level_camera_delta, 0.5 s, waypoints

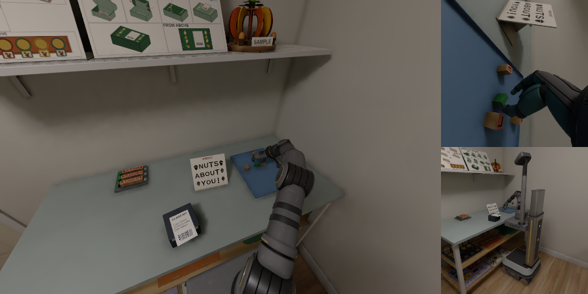R 219 625 662, 8 91 41, -98 0 20, 16, tips 12 20 104, 13 60 106, 5 36 62. Base. Camera 676, 0 61 79, 100 0 0

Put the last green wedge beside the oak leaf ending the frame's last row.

R498524503500500500492t500504500i500493500m500500499 B500500500
